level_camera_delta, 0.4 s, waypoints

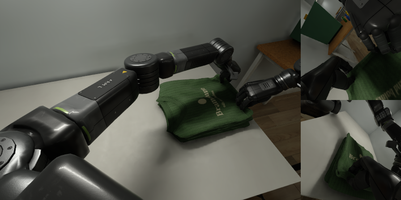R 375 484 341, -8 99 9, -100 -7 -6, 3, tips 15 39 123, 21 56 126, 4 56 126, -13 52 122, -28 52 110. L 340 485 494, -2 98 17, -97 2 -23, 2, tips 16 -41 123, 22 -59 125, 4 -57 126, -13 -53 122, -27 -54 109. Base. Head 29 49. Camera 558, -2 78 62, 100 3 0

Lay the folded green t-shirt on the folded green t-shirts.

R502504500500501499498t503522491i499485494m501491496r501497499l500499500 L503503500500500500498t502480491i499514495m500508497r500501500l500499500 B500500500
